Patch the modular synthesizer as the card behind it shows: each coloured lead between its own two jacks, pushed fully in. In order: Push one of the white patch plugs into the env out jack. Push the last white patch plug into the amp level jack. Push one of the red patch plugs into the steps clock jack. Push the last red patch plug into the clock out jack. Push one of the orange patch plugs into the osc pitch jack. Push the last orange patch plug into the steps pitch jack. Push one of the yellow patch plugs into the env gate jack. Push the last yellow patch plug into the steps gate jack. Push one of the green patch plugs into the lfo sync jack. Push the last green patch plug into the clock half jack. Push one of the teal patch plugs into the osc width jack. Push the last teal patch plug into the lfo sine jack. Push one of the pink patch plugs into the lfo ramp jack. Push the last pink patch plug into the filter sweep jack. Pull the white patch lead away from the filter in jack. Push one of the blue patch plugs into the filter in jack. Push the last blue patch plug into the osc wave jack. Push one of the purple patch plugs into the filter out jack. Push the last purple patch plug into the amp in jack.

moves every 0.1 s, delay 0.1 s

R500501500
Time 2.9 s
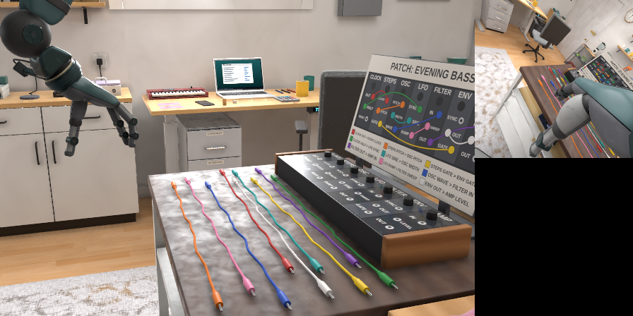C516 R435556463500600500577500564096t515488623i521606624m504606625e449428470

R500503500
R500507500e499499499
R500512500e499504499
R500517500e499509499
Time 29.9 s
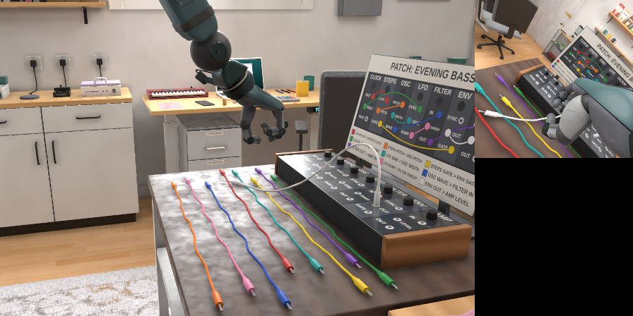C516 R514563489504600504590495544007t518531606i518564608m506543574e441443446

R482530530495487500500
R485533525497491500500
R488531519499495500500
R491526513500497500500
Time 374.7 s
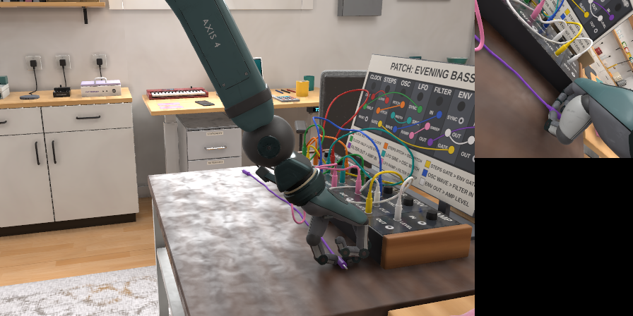C516 R541593412502599486599500515000t518537605i519556607m506544572e464468413

Ri503485491m500500497
Rm500500497
hold
R500502500t502514493m500500497
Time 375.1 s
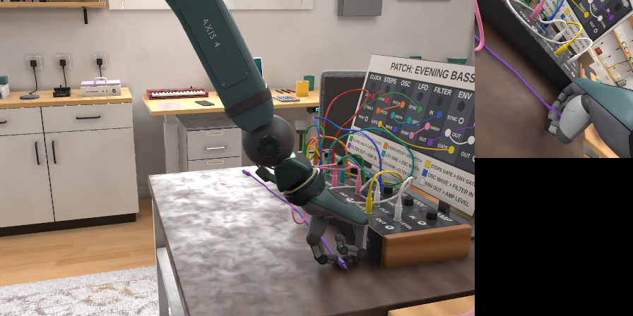C516 R541593412502599486599500515000t518537605i519556607m506544568e464468413

R500495499501501500500t502512494i503487492m500500497
R500486500502503499500t501511495i502488493
R500476501505506496500t501509496i502490494m500501498
R501470503507509494500t501505498i501494496m500501498
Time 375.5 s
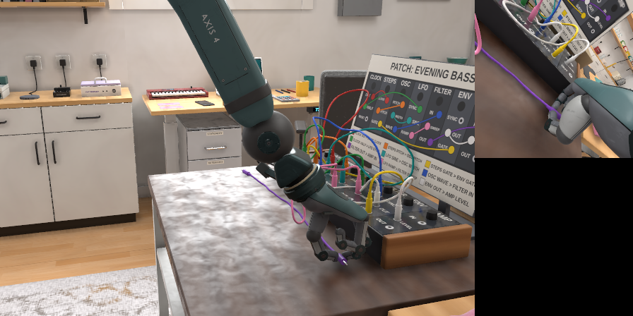C516 R541590412503599487599499513000t518537605i519556607m506544564e463466413

R502468506509511493500t501503499i500495497
R502469509511512492500t501503499
R502471510512512491500
R503473510513512491500i501496497
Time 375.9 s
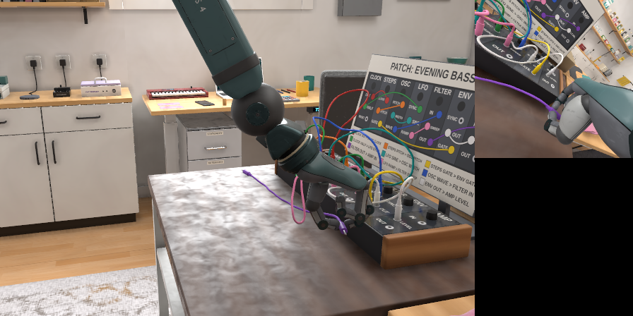C516 R542577415511599499599489497000t518536606i519556608m506545563e458456414

R503475510513511492500
R503477510513511492500
R504478511514510491500
R504481513515509491500
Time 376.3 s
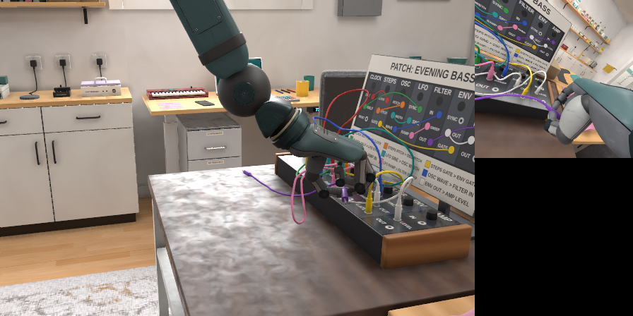C516 R543566420525596515595479478000t518536606i519556607m506545563e454450415

R504483514515509491500
R504485515515508492500
R505487516516507492500
R505489517516507492500
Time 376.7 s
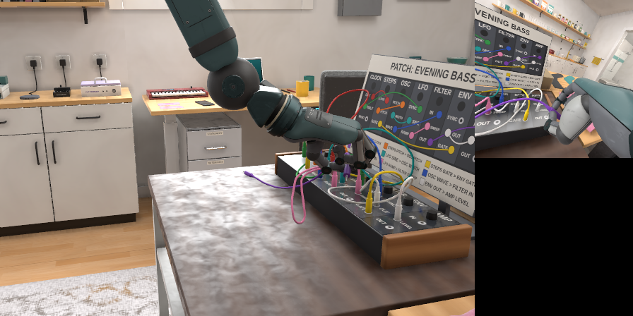C516 R545557426539587531588474461000t518536606i519556607m506545563e452447417

R506491518516506491500
R506492518517505492500
R506495519517505492500
R506496520518504492500
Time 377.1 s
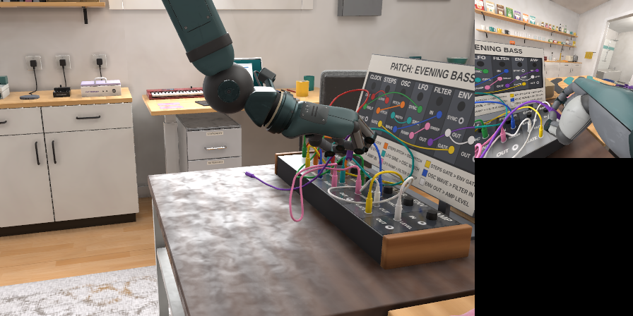C516 R548552433552572546581476447000t518536606i519556607m506545563e453449420

R507498521518503492500
R507499520518503493500
R507501520518502494500
R507503519518502494500
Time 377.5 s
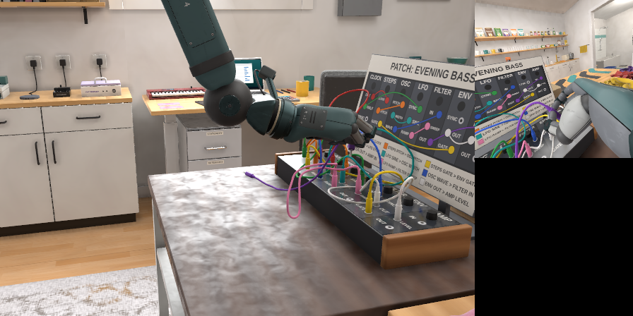C516 R551550442561553559576482437000t518536606i519556607m506545563e456453423

R507508519518501493500
R506514518518501494500
R505527515516501495500
R504539511514500496500
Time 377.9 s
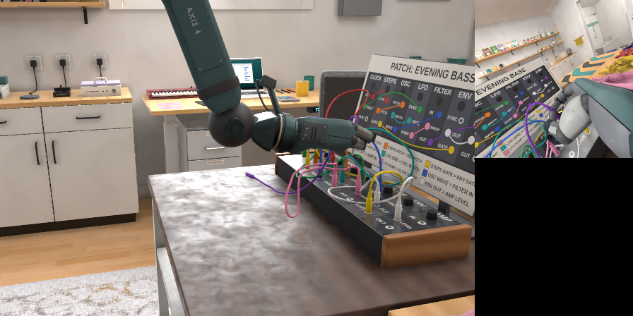C516 R554552451566531569574493433000t518536606i519556607m506545563e461462428

R502541507509500497500i501495497
R501534502505500498500t501503499
R500522500
R500514499
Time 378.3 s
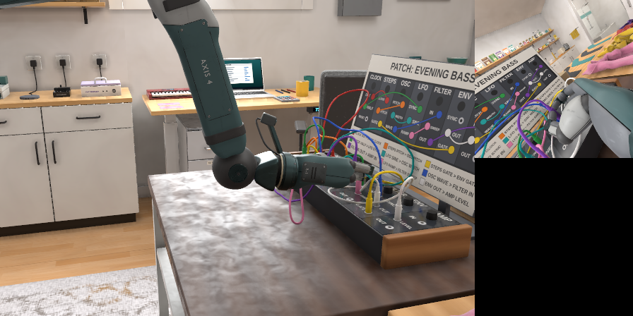C516 R555566454567518572573500432000t518536606i519556607m506545563e467479430

R500508499
R500505499
hold
hold
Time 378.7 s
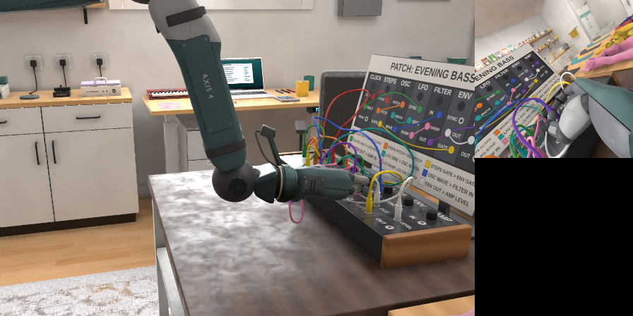C516 R555570454567517572573500432000t518536606i519556607m506545563e468483430

hold
Rt500504498
Rt500507496i501492495
hold
